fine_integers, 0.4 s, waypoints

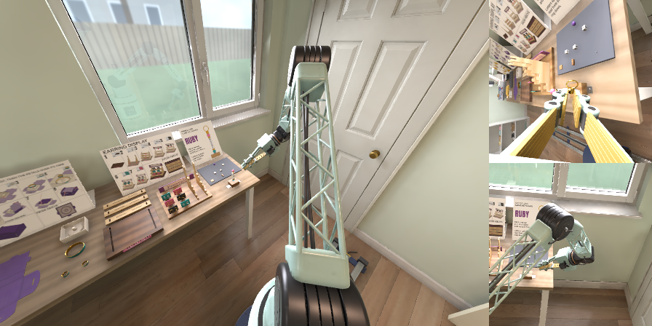R 706 -375 127, 28 71 -64, -18 -62 -76, 12. Base. Camera 48 156 790, 62 -50 -60, -62 -78 0
70624,-37532,12724,-22517,3612,-2223,1167,0,0,0

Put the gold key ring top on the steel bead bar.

70757,-35818,14060,-22712,-2741,-5918,32,3,11,0
